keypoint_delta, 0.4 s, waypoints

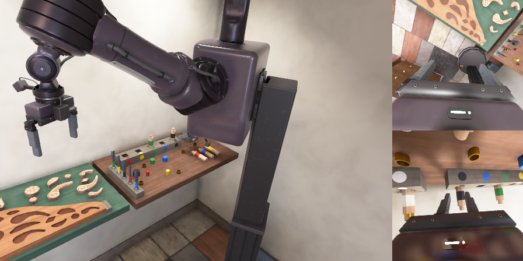R -16 682 1351, -77 53 37, -46 -4 -89, 35. L -349 365 624, 0 100 0, 36 0 93, 110. Base. Camera 765, 4 43 90, 100 -9 0

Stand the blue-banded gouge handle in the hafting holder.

R514472500571575469561570476 L500500500500500500500500500 B500500500
